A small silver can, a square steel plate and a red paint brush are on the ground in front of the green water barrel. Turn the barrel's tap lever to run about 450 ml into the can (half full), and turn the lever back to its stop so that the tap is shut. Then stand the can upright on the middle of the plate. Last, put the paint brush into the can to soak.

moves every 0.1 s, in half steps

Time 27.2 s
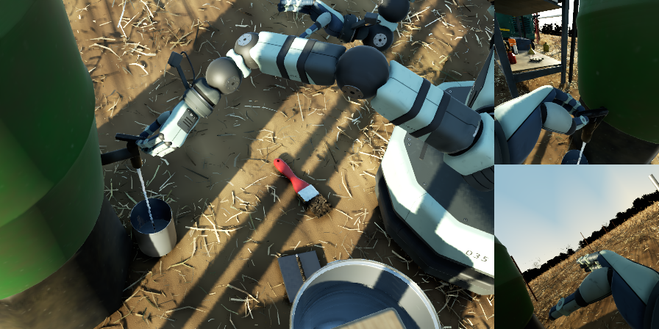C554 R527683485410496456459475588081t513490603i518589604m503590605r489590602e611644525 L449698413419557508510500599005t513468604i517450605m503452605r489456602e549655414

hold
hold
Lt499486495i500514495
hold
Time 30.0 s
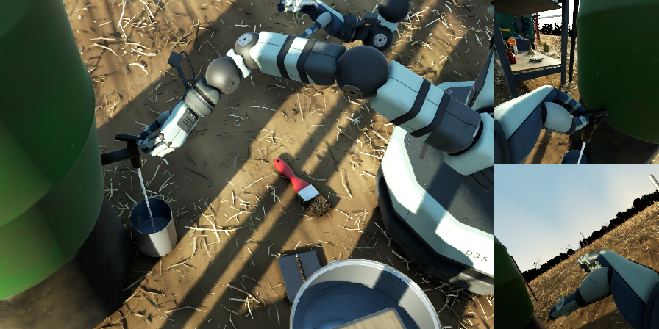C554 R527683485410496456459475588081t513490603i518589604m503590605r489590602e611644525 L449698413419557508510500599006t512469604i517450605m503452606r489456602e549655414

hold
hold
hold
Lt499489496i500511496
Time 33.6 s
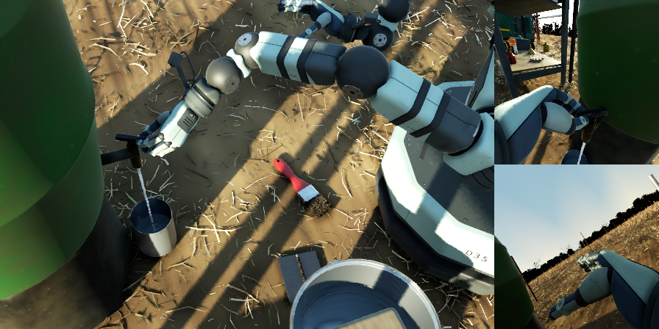C554 R527683485410496456459475588081t513490603i518589604m503590605r489590602e611644525 L449698413419557508510500599006t512469604i517450605m503452605r489456602e549655414

hold
hold
hold
hold
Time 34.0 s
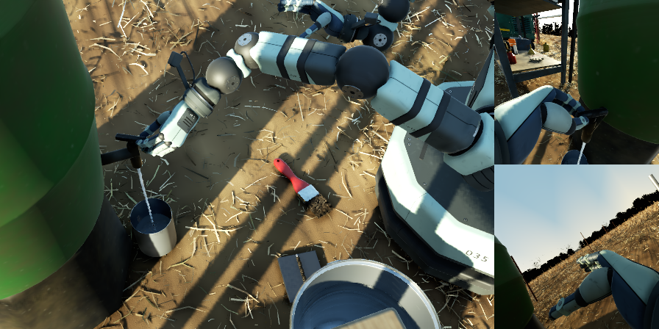C554 R527683485410496456459475588081t513490603i518589604m503590605r489590602e611644525 L449698413419557508510500599006t512469604i517450605m503452605r489456602e549655414

hold
hold
hold
hold
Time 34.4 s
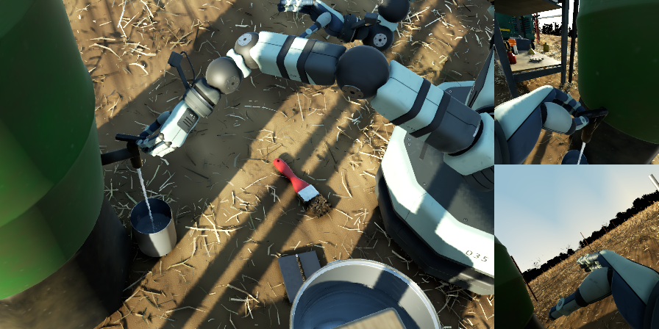C554 R527683485410496456459475588081t513490603i518589604m503590605r489590602e611644525 L449698413419557508510500599006t512469604i517450605m503452605r489456602e549655414

hold
hold
hold
hold
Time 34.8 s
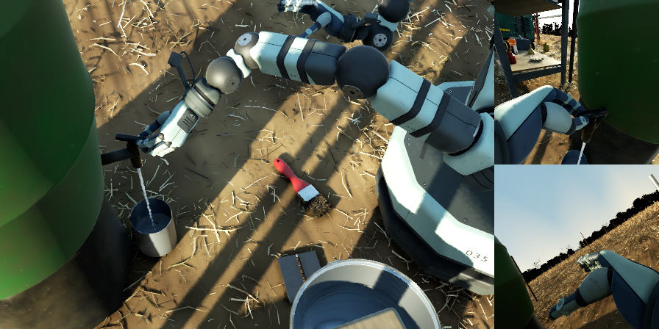C554 R527683485410496456459475588081t513490603i518589604m503590605r489590602e611644525 L449698413419557508510500599006t512469604i517450605m503452605r489456602e549655414

hold
hold
hold
hold
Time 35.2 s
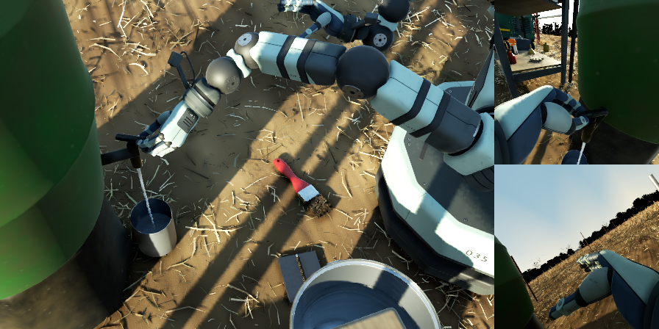C554 R527683485410496456459475588081t513490603i518589604m503590605r489590602e611644525 L449698413419557508510500599006t512469604i517450605m503452605r489456602e549655414

hold
hold
hold
hold
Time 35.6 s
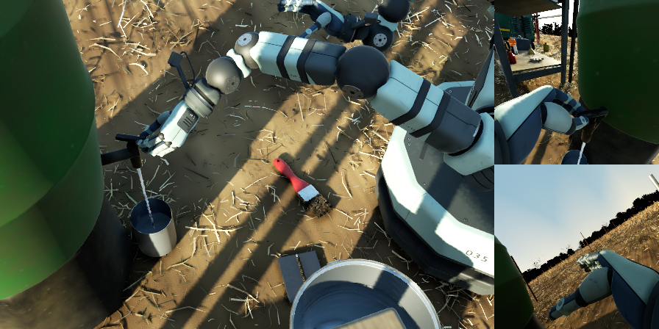C554 R527683485410496456459475588081t513490603i518589604m503590605r489590602e611644525 L449698413419557508510500599006t512469604i517450605m503452605r489456602e549655414

hold
hold
hold
hold
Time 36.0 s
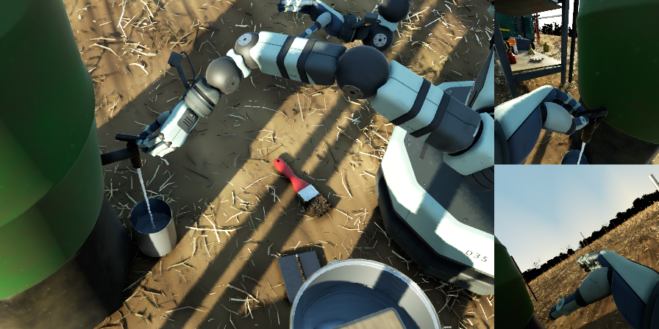C554 R527683485410496456459475588081t513490603i518589604m503590605r489590602e611644525 L449698413419557508510500599006t512469604i517450605m503452605r489456602e549655414

hold
hold
hold
hold
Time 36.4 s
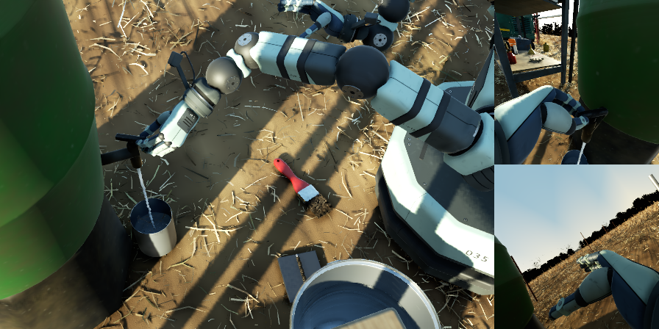C554 R527683485410496456459475588081t513490603i518589604m503590605r489590602e611644525 L449698413419557508510500599006t512469604i517450605m503452605r489456602e549655414

hold
hold
hold
L500492500500508500500
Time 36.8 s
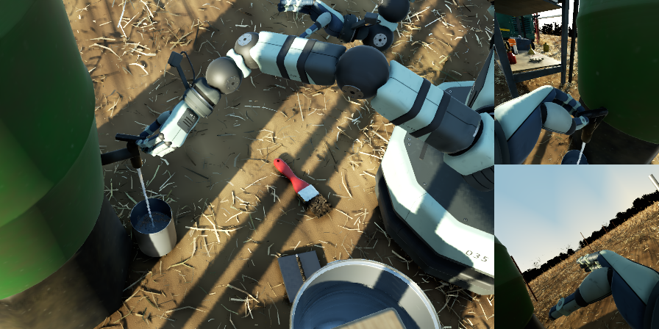C554 R527683485410496456459475588081t513490603i518589604m503590605r489590602e611644525 L449698413419557508510500599006t512469604i517450605m503452605r489456602e549655414

L498492497500518500500
L497492492500528500500
L498492489498534501500
L498494489500536500500t498487496i500512496m501507497
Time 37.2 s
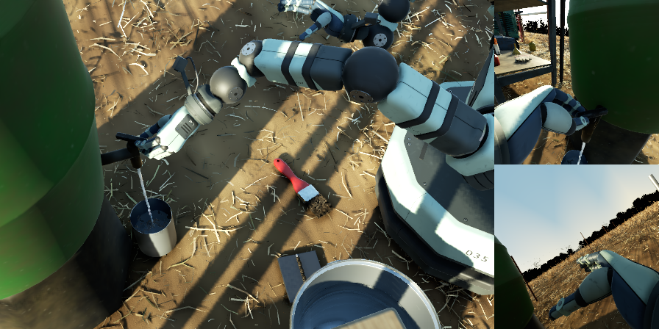C554 R527683485410496456459475588081t513490603i518589604m503590605r489590602e611644525 L449698412421558521526500596006t512470604i517450605m503452605r489456602e551647404

L498494489500538500500
L495494489500538500500
L496494490500536500500i500510496m501506497
L496496490500536500500t499488496i500508497m501505498
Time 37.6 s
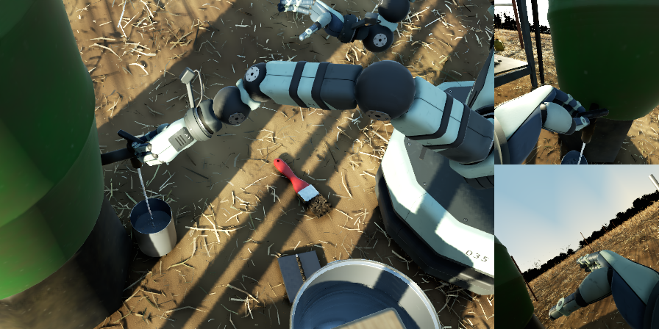C554 R527683485410496456459475588081t513490603i518589604m503590605r489590602e611644525 L448698410429558541550500586006t512471605i517451605m503452606r489456602e553642390

L494496490500536500500t499490497i500507498m501504498
L492496491500536500500t499491497i499506498
L493496493500536500500t499492497i499505498m500504498
L491496494501536502500m500503498
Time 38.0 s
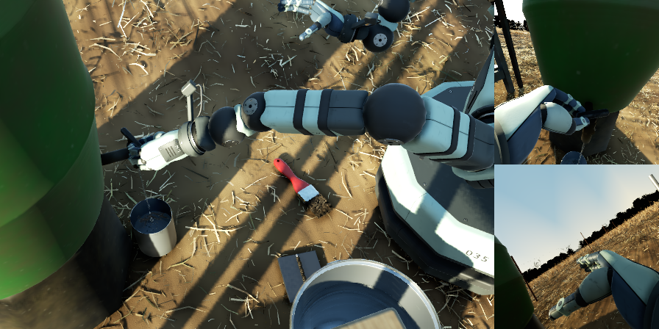C554 R527683485410496456459475588081t513490603i518589604m503590605r489590602e611644525 L447698409442558558571500571007t512471605i517451605m504452606r489456602e554643378

L490496492501536502500t499493497i500504498
L489496493500536500500t500490497i500506498m500504498
L490496495498534501500t501485495i500507497m500505497
L492496495500528500500t502481493i500510497m501507497
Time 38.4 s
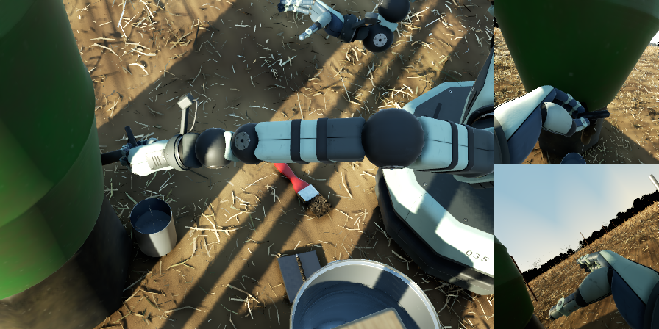C554 R527683485410496456459475588081t513490603i518589604m503590605r489590602e611644525 L445698408459557571586500550007t512471604i517452605m503452606r489456602e553648371

L493496497500520500500t502480493
L496496498501512502500
Lt501481493
Lt501483494i499507497m500505497
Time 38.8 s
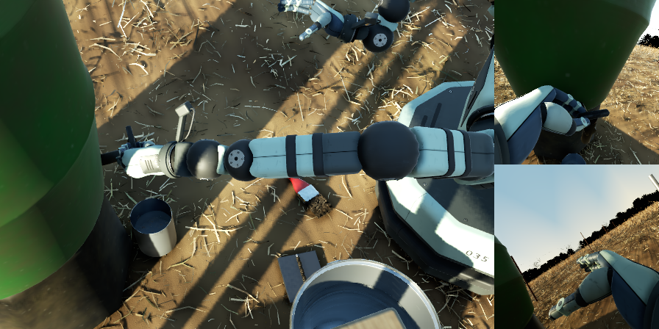C554 R527683485410496456459475588081t513490603i518589604m503590605r489590602e611644525 L445698408466557575591500541007t512472605i518453605m504453606r489456602e552651369

Lt501485495i499506498m500504498
Lt500489496i500504498m500503498
Lt500496499i500502499m500501499
Lt501500500i501500500m501500500
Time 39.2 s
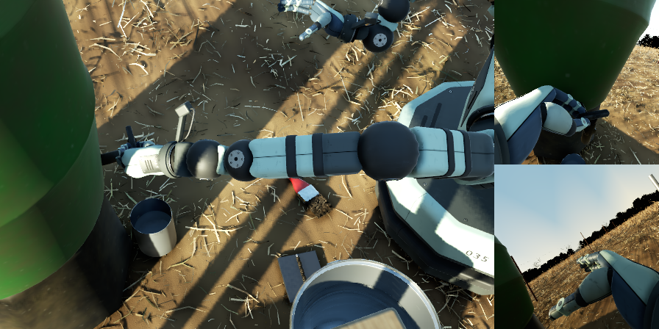C554 R527683485410496456459475588081t513490603i518589604m503590605r489590602e611644525 L445697408466557575591500541008t512473605i517452605m504452606r489456602e551651369

Lt501500500i500499500m500499500r500499500
Lr500498500
Lt500500499i500498500m500499500
Lt501502499i500496500m500497500r500496500
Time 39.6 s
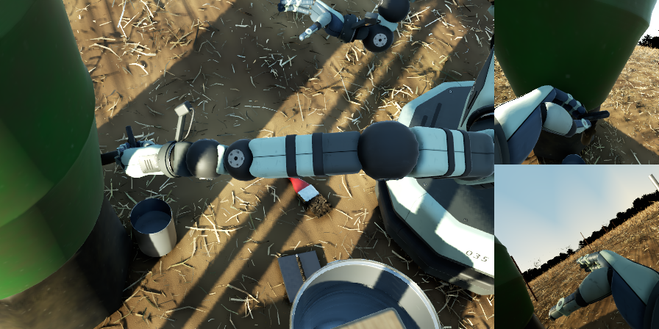C554 R527683485410496456459475588081t513490603i518589604m503590605r489590602e611644525 L444697408466557575591500541011t512475605i517451605m504451606r489455602e551651369

Lt501505499i500493500m500492500r500492500
Lt501507500i500492501m500491500r500492500
Lt500504500r500492500
Lt500501500r500493500
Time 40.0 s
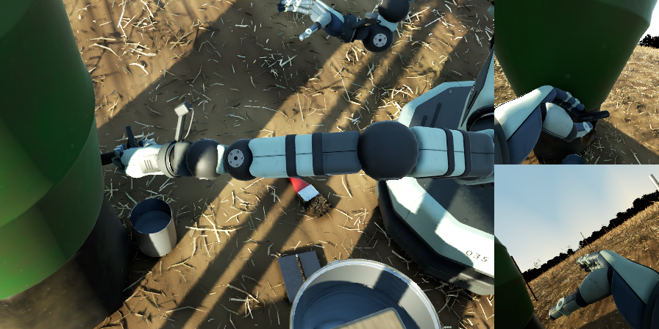C554 R527683485410496456459475588081t513490603i518589604m503590605r489590602e611644525 L444697408466557575591500541025t513481604i518443605m504443606r489447602e551651369

Lt500499500m499499500
L503496498i500499500
L510488489500496500500t500503500i500496500m499496500r500495500
L517480478497490499500t500505500i500494500m500495500r500494500
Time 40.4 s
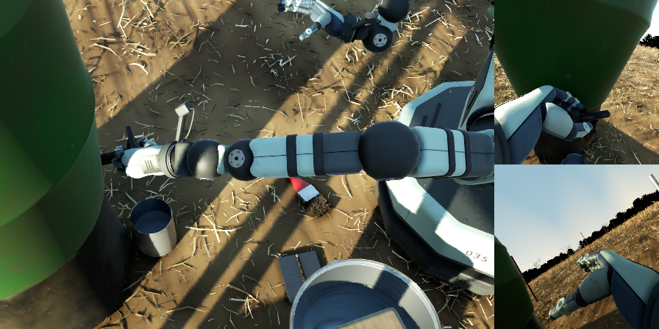C554 R527683485410496456459475588081t513490603i518589604m503590605r489590602e611644525 L445697407466557575591500542026t513480604i518442606m503442606r489442602e552650368

L525476468496486500500
L529488463490486499500
L524524475480490498500
L516558495469496496500
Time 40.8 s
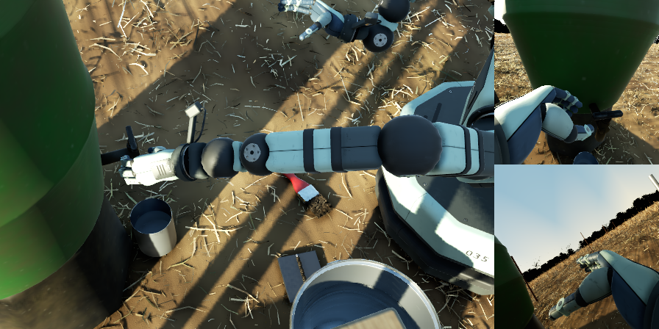C554 R527682485410495456459475588081t513490603i518589604m503590605r489590602e611644524 L450696400459562567586503550036t513485604i518436606m503437606r489436602e557644366

L511580507462500496500
L509580511463500498500
L510580515463500498500
L509580518462500496500
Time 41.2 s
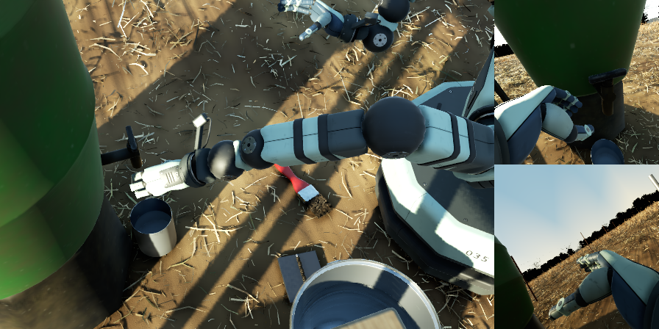C554 R527683485410496456459475588081t513490603i518589604m503590605r489590602e611644525 L452714401460579547586514548036t513485604i518436606m503437606r489436602e553645376

L508582523462500496500
L507582526463500498500
L506582532463500498500
L505580535463500498500
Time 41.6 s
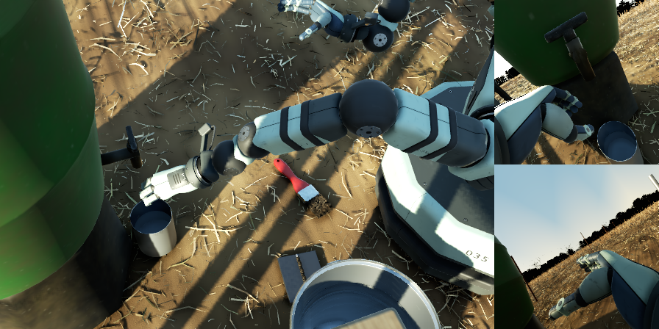C554 R527683485410496456459475588081t513490603i518589604m503590605r489590602e611644525 L453732406463590524587525543036t513485604i518436606m503437606r489436602e547652392

L505582537463500498500
L505582537463500498500
L503576538465500496500
L502564537470500498500
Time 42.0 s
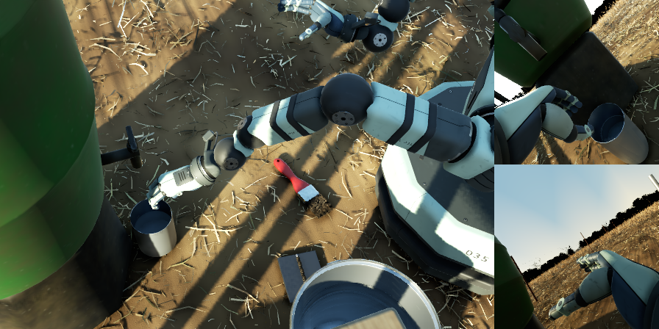C554 R527683485410496456459475588081t513490603i518589604m503590605r489590602e611644525 L454750413465594500588533535036t513485604i518436606m503437606r489436602e543666409

L502550529477500498500
L503534519486498500500
L501514509493498500500
L502504503497500499500
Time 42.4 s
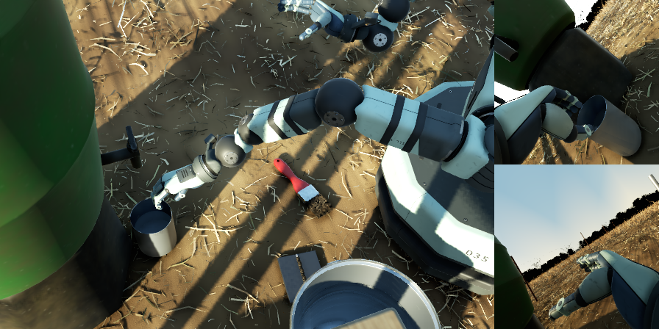C554 R527683485410496456459475588081t513490603i518589604m503590605r489590602e611644525 L455759417466593489588536531036t513485604i518436606m503437606r489436602e543676417

hold
hold
L498514501
L499532503
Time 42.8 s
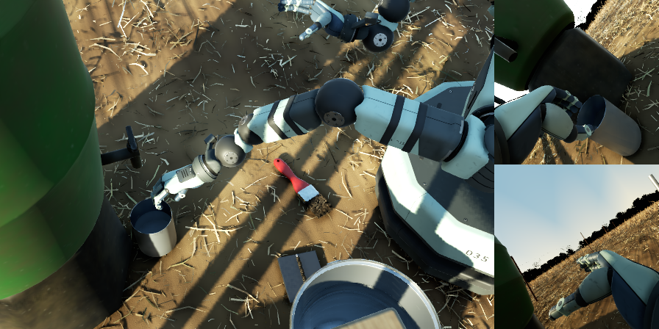C554 R527683485410495456459475588081t513490603i518589604m503590605r489590602e611644525 L454759417466593488588536531036t513485604i518436606m503437606r489436602e543678417

L502552503
L501558502t500498500i500503500m500503500r500502500
L503556501t500496499i500503499m500502499r500504500
L502546499t501488498i500507499m500504499
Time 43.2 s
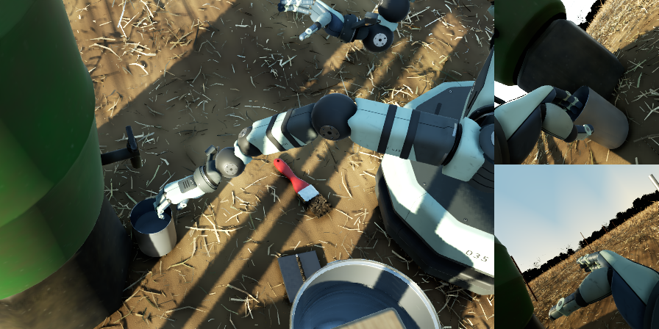C554 R527683485410496456459475588081t513490603i518589604m503590605r489590602e611644525 L455771418467594488588535531033t513483604i518438606m503438606r489438602e543689418

L500536500t500498500i500502500m500502500r500502500
L500528500t500495500i500504500m500502500
L500514500t499504501i500499500m500500501
Li500499500m500499500
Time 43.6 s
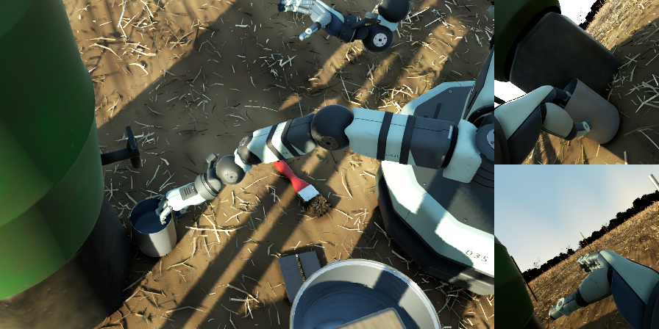C554 R527683485410496456459475588081t513490603i518589604m503590605r489590602e611644525 L455777418466593489588536531024t513478604i518442605m503441605r489440602e544696418

L502498499m500499500
Lt500501500
Lt500499500i500501500m500502500r500502500
Lt500495500i500505500m500505500r500505500
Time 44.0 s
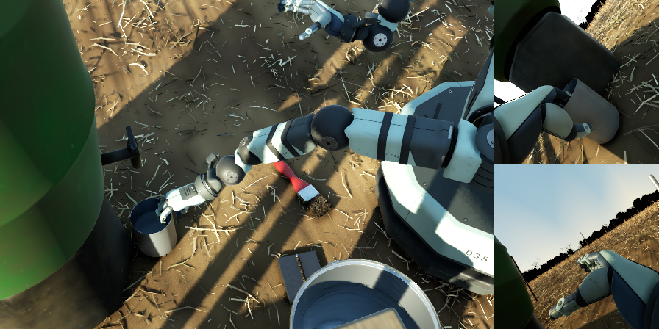C554 R527683485410495456459475588081t513490603i518589604m503590605r489590602e611644525 L455778418466593489588536531028t512481604i518441605m503440605r489440602e544696418

Lm500505500
Lt500496500i500505500m500505500r500505500
Lt500496500i500505500m500505500r500505500
Li500505500m500505500r500505500
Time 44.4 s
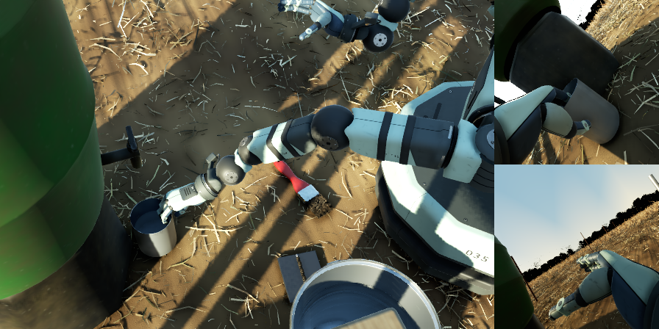C554 R527683485410495456459475588081t513490603i518589604m503590605r489590602e611644525 L455777418466593489588536531017t513476604i518447605m503446605r489446602e544696418

Lt500497500i500505500m500505500r500505500
Lt500496500i500505500m500506500r500505500
Lt500496500i500505500m500506500r500505500
Lt500496500i500500499m500506500r500500499
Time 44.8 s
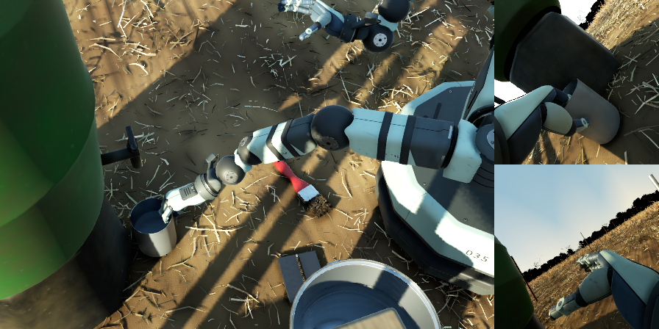C554 R527683485410495456459475588081t513490603i518589604m503590605r489590602e611644525 L454777418466593489588536531007t513472604i518452606m503453606r489451603e543696418

Lt500496500i500499499m500505499r500499500
Lt500496500i500498500
Lt500496500m500501499
Lt500495500i500499500
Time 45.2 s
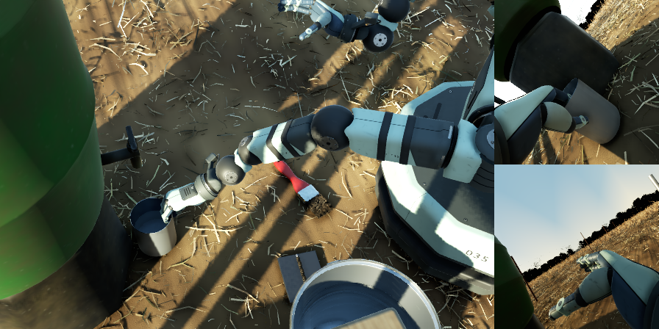C554 R527683485410495456459475588081t513490603i518589604m503590605r489590602e611644525 L455777418466593489588536531003t513468605i518451605m503455606r489450603e543696418

Lt501488496i500506498m500505498r501503499
Lt503477488i499513494m501510495r501505498
Lt505469480i499519491m501514493r501507497
Lt504470481
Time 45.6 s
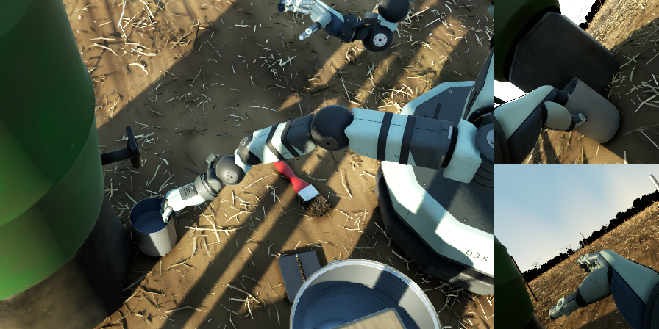C554 R527683485410496456459475588081t513490603i518589604m503590605r489590602e611644525 L455778418467594489588535531000t513464603i517453604m504456606r490450602e543696418

Lt504471482m500514492
L500488500
L500480500t503472483i501518492
L500466500499500503500r500504499
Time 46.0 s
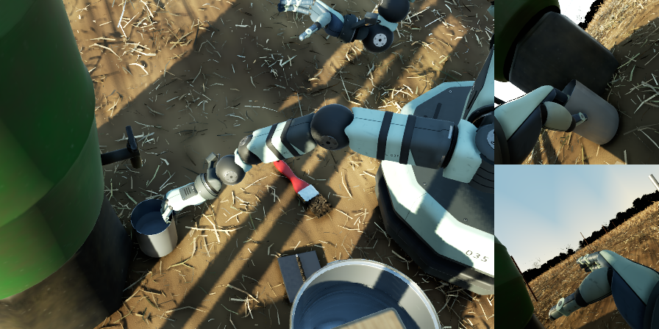C554 R527683485410496456459475588081t513490603i518589604m503590605r489590602e611644525 L455777418467594489589535531000t514464603i516453604m505457605r490453601e543694418

L500454500
L498454501
L500462500
L500476500t502470482m500511493
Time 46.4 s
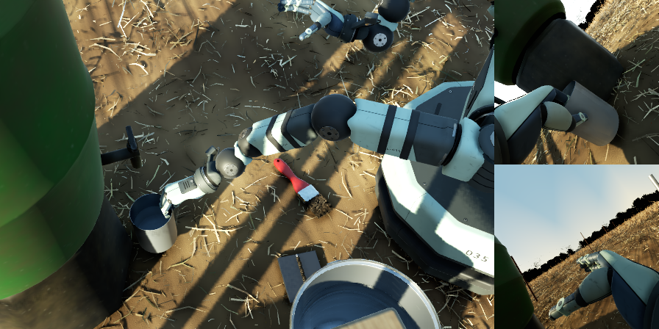C554 R527683485410496456459475588081t513490603i518589604m503590605r489590602e611644525 L455770418467594489588535531000t515464603i515453604m505458605r490454601e543687417

hold
hold
hold
hold
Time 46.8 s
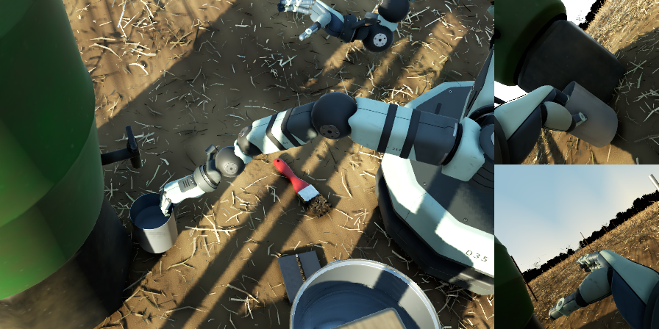C554 R527683485410496456459475588081t513490603i518589604m503590605r489590602e611644525 L455769418467594489588535531000t514464603i515453604m502458605r490455601e543686417

hold
Lt501470482i501518491m503510494
L501492502
hold
